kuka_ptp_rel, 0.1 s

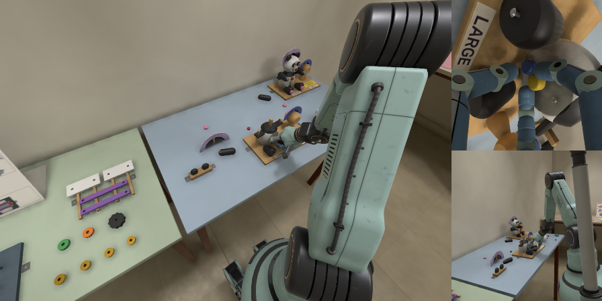R joints 50 29 125 97 33 -142, 376 -306 57, 59 1 -81, 81 5 59, 20, tips 0 -18 145, 16 8 146, -15 8 146. Torso joints 273. Base. Head -31 52. Camera 37 171 675, 53 -32 -79, -51 -86 0

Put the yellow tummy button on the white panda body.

PTP_REL {A1 -0.05, A2 0.11, A3 -0.12, A4 0.02, A5 -0.02, A6 0.03}
GRIP(18.4)
